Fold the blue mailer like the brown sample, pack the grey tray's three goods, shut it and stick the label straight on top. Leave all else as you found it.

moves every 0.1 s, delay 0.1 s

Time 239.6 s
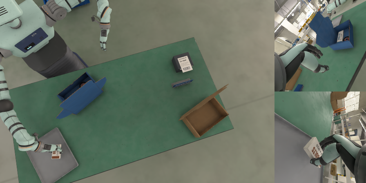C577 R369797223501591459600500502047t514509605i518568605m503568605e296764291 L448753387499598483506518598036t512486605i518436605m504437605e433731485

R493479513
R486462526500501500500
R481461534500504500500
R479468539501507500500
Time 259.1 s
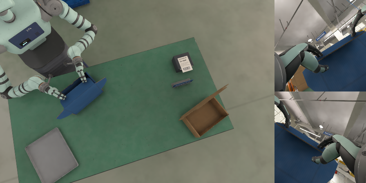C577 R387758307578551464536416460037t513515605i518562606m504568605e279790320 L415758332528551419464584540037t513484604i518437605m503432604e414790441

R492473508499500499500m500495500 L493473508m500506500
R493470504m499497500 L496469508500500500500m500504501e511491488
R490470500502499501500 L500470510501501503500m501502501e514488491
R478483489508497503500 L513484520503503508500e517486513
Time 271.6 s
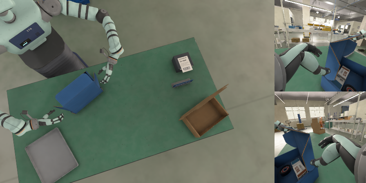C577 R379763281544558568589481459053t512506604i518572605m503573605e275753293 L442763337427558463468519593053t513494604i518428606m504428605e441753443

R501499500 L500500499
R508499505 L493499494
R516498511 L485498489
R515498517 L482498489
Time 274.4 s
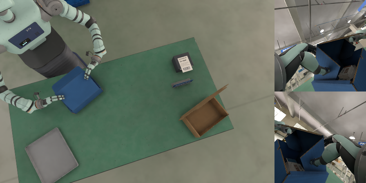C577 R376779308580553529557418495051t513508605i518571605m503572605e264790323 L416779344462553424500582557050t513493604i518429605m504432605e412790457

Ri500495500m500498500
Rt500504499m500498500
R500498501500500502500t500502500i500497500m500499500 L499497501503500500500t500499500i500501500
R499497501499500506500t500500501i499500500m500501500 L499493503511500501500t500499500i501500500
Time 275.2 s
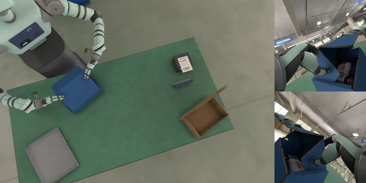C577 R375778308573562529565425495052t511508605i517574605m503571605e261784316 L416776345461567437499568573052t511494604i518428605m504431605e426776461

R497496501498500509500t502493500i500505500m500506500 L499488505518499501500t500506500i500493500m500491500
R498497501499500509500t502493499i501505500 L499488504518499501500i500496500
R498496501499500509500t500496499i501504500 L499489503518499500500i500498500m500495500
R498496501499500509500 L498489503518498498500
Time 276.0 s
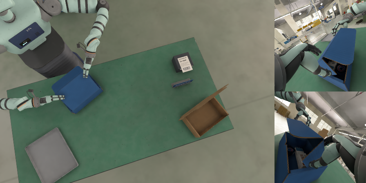C577 R373777308554580526584445496067t513500604i518581605m503578605e259764301 L415768349468593480494519598066t513500604i518422606m503421605e444741451

R499496501499500508500i501497501 L493491499515495492500
R499496501499500508500 L492491499515495491500
R499496502499500507500i500496500 L488491497513495491500
R499496502499500507500 L481493491509494492500
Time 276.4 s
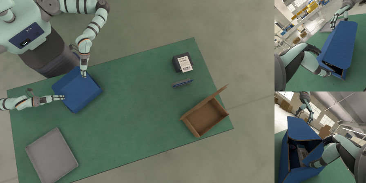C577 R373776307545586525589454496067t513500604i518581605m503578605e260760298 L413765349479598498489500599066t513500604i518422606m503421605e446734442

R500496501499500507500i500496500 L475495486504493492500
R499496501499500507500 L470497482499492492500
R499496501499500506500i500496501 L467498480496492493500
R499496501499500506500 L467499480495492493500
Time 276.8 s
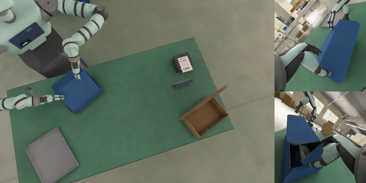C577 R373775308535591523593465497066t513500604i518580605m503578605e264754295 L402764342493600503476496597066t513500604i518422606m503421605e443727421

R499497501499500505500 L470501482495493494500
R499497501499500503500 L477504488496495496500
R500498502500500502500i500495500 L486506494498497497500
L493505499
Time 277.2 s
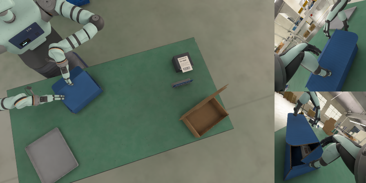C577 R372774307530593522595470497066t513500604i518580605m503578605e265752294 L392765335500600497468503595066t513500604i518422606m503421605e439726410

R503496498500500503500i499495500 L498503502
R510491491499500506500 L499501502
R518496483499500508500i500499500
R524513477499500508500i500502500 L500500501
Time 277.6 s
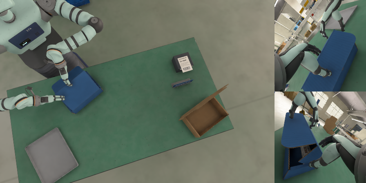C577 R374773305525594522597475497064t513500604i517575605m503578605e269749292 L390767335502600496467504594067t513500604i518421605m503421605e438727408

R528526475499500507500i500503500
R528531474498501507500
R526531475498501507500
R521530480498501506500i500501500
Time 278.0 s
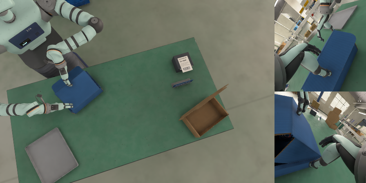C577 R387785293512597521599488497065t513500604i518578605m503578605e288752292 L390767335502600496467504594066t513500604i517421605m503421605e438727408

R512527490498500504500
R501522500
R495514505
R496505505
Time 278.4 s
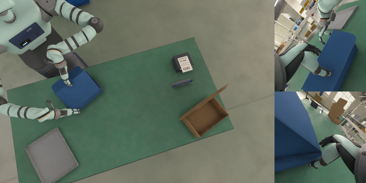C577 R391796289507598520600494497065t513500604i518579605m503578605e292756294 L390767335502600496467504594066t513500604i518421605m503421605e438727408

R498500502
hold
hold
L501503501494500498500i501501499
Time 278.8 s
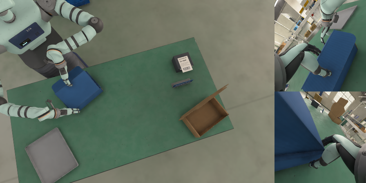C577 R390797290507598520600493497065t513500604i518579605m503578605e292756294 L390767335502600496467504594066t513500604i518421605m503421605e438727408

L502506500487501496500
L503507500484501495500
L503507499485501495500
L505510497488501495500i500500501
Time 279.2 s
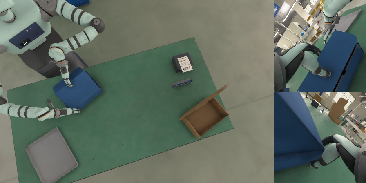C577 R390797290507598520600493497065t513500604i518579605m503578605e292756294 L391770334507597478469523592066t513501604i518422604m503421605e439734411

R500499501 L506513495491501496500t499499501i499499501
L507513493496501499500
L507511493500500501500
L505512496499500500500t499497500
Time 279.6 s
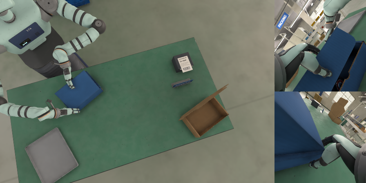C577 R390797290507598520600493497065t513500604i518579605m503578605e292756294 L394775331510595470471532590068t513502605i518421605m503421605e439742415

L501512500496501498500
L499512503493501497500
L497512505492501497500t498496500
L497512505492502498500
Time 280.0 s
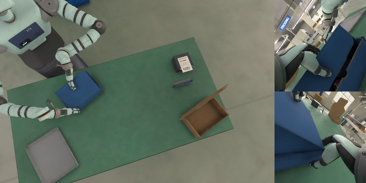C577 R390797290507598520600493497065t513500604i518579605m503578605e292756294 L394781331512592462473540588067t513501604i518421605m503421605e439748418

L497511505492502498500
L498506503
hold
Li500501500
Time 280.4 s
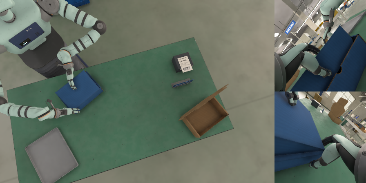C577 R390797290507598520600493497065t513500604i518579605m503578605e292757294 L393784332513589456475546585066t513500604i517421605m503421605e438753420

hold
L500499501500500500500
L499498502506501502500t499497501i501501500
L498497503513501504500
L497497503516501504500i501503500
L496498504517502504500t497497500
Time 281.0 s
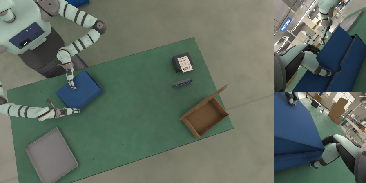C577 R390797290507598520600493497065t513500604i518579605m503578605e292756294 L393783333510593465474537589069t514500605i518419605m503420605e439749419

L495499505517501505500t499496500i500506501m500503500
L495500505517500505500t501495500i500507501
R501495500 L495502504515500504500t501494500i500507501m500504500e498483487
R503492498 L496503504512500503500t501493500i500508501m500505500
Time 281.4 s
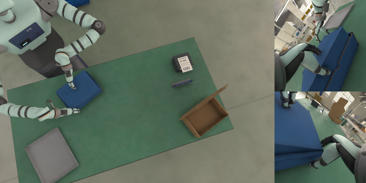C577 R390797290507598520600493497065t513500604i518579605m503578605e292756294 L391784335503599489474511596063t512496605i518421605m503421605e439741413

R504490496 L497505504511501503500t500496500i500507500
R504488496 L497505503510501503500t500498500
R498482496500500499500 L497504502507500502500t500504500i500500501m500498500
R489477495 L498504502504500501500t500509499i500495500m500496500
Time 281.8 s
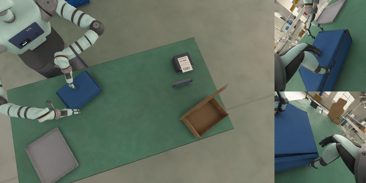C577 R392793288507598520600493497065t513500604i518579605m503578605e294754294 L390786336499600506474494596053t513491605i517426605m503425605e438737409

R483473495500501499500 L498503503i501494500
R480470495500500498500 L498503502501500500500
R479470495500500498500 L499504501t500502500i501496499
R481472496 L500504501501500500500
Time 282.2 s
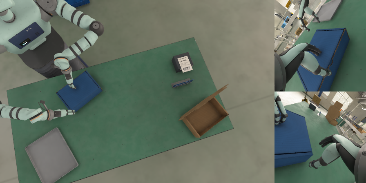C577 R384781285510598520600491497065t513500604i518579605m503578605e285748291 L389788337498599510474490596066t513500604i518421606m503422605e437738408

R488483498
R496493500 Li500501500
Li499502500m500499501
hold
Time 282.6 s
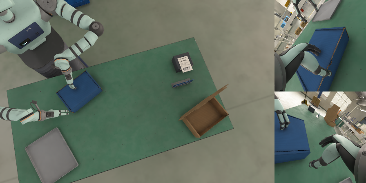C577 R380775284510597520599490496065t513500604i518579605m503578605e282745290 L389789337498599510474490596067t513500604i518419605m503422605e437738408

R500499501500500499500
Lm500499501
R495498503t500507500i500495500m500495500 L501494507t500493500i500508500m500506500
R487498508499501501500t500512500i500489500m500489500 L505482516499501500500t500488500i500513500m500512500
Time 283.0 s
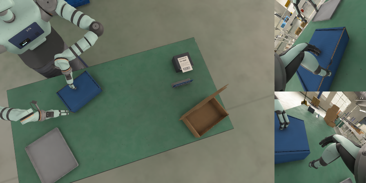C577 R380775284511597520599489496065t513501604i518578605m503578605e281746290 L389789337498599510474490596066t513500604i517421605m503421605e437737409

R480498511498502500500t500513500i500488500m500488500 L509472523t500487500i500514501m500512500
R478497511497501499500t500512500i500489500m500488500 L511470528498501500500t500488500i500512500m500512500
R481494504497499496500t500501500i500499500m500499500 L517476531498502500500t500491500i500505500m500505500
R486491494497498492500t500506499i500496499m500498499 L526486534497503499500t500497500i500504500m500505500
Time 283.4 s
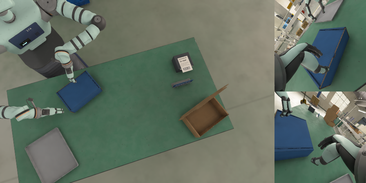C577 R372775287513598516599488495037t513515604i517565605m503564605e270744291 L393778347498600507476493597036t513485604i517438605m503436605e443729422

R490490488497496489500t500502500i500495500m500495500 L533496536496503499500t500497500m500503500
R492488485497495488500t500503500i500495500m500495500 L535501537496503500500t500499500m500502500
R493487483497495487500t500500501i501500500m500501500 L536502537497503499500t500492499i500506499m500503499
R493487482497495486500t500508499i500496499m500499499 L536502537497503499500t500499500i500501500m500501500
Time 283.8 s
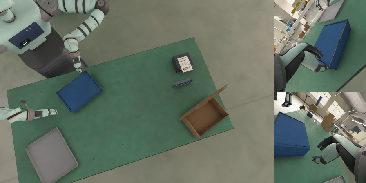C577 R368771282526596513596474501031t513517604i517561605m503561605e265747292 L406777360499600502480498598030t513482605i517440605m504440605e446728443

R493488482497495486500t500501500i500499500m500498500 L535502537496503499500
R493488482497495487500t500503499i500497500 L535503536496503499500
R493488482496495487500t500508498i500494499m500496499 L536503536496503499500
R493489482496495486500t500498500i500501500m500499500 L536503536496503499500
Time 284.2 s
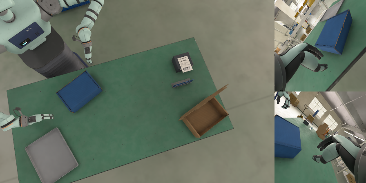C577 R366765273546588512587453511025t513521604i518558605m504560605e262754295 L424779378501600495485505599027t513481604i517441605m504441605e438716475

R494491486497497489500m500501501 L527501528497502499500
L512500513499501500500
Rt500498501m500501500
R499499500500500500500
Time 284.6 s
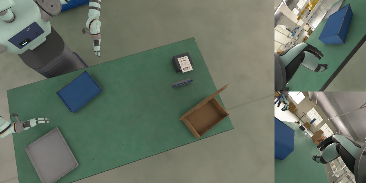C577 R364762268556582511580443516028t513519604i518560605m503560606e263757297 L433779387501600492488508599027t513481604i517441605m504441605e432710482

L499498500
hold
R499498502
hold
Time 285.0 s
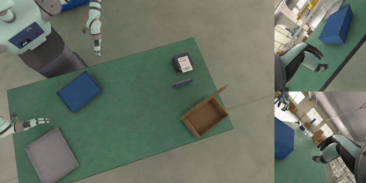C577 R364762268556582511580443516028t513519605i518560605m503560605e263757297 L433779387501600492488508599027t513481604i517441605m504441605e432710482

hold
R500498501
hold
hold
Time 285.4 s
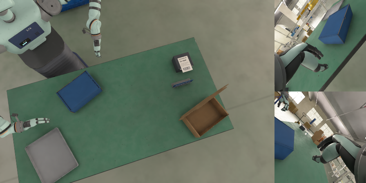C577 R364762268556582511580443516028t513519605i518560605m503560605e263757297 L433779387501600492488508599027t513481604i517441605m504441605e432710482

hold
B500501500
R500499501 B502505500
B504510501
B506516502
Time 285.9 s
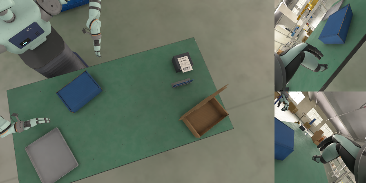C577 R366762269557582511580442516028t513519605i518560605m503560605e266757297 L435779388501600492488508599027t513481604i517441605m504441605e435710483

B508521502
B510526502
B512531502
B514536503
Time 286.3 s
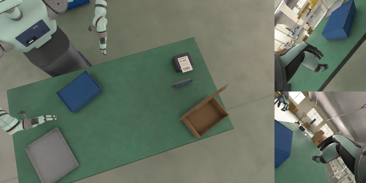C577 R377762273556582511580443517028t513519605i518560605m503560605e274757300 L445779392501600492487508599027t513481604i517441605m504441605e442710486

B515540503
B517544504
B518549504
B520553504
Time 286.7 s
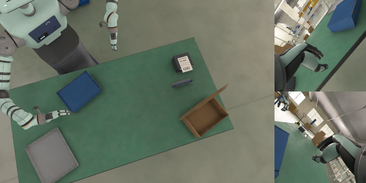C577 R399762282556582512580442518028t513519605i518560605m503560605e298757308 L466779402501600492486508599027t513481604i517441605m504441605e464710497

B521556505
B522558505
B523561505
B524563505
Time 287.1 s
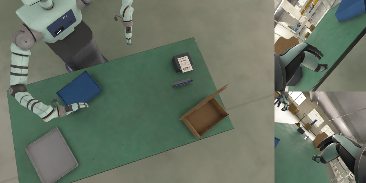C577 R427762293556582513580443519028t513519605i518560605m503560605e325757318 L492779414501600492484508598027t513481604i517441605m504441605e488710509

B525565506
B525567506
B525568506
B525568505
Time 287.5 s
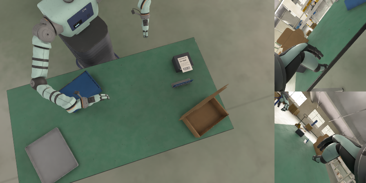C577 R455762305556582514579443520028t513519605i518560605m503560605e348757327 L517779427501600492483508598027t513481604i517441605m504441605e509710519

B526568505
B526568506
B525567506
B525566506
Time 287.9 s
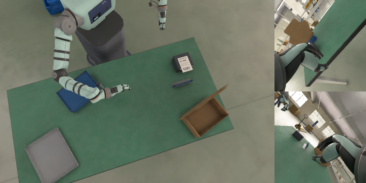C577 R487762319555582514579443521028t513519605i518560605m503560605e380757339 L547779442501600492481508598027t513481604i517441605m504441605e537710535

B525565505
R498498501 B524563505
B522560505
B521557505
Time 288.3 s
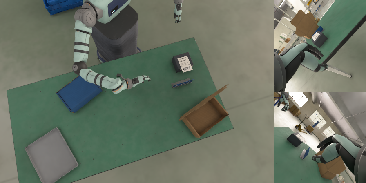C577 R520762335555582515579443523028t513519605i518560605m503560605e416757354 L578780459501600492479508598027t513481604i517441605m504441605e569710553

B521554505
B520551504
B518548504
B516543504
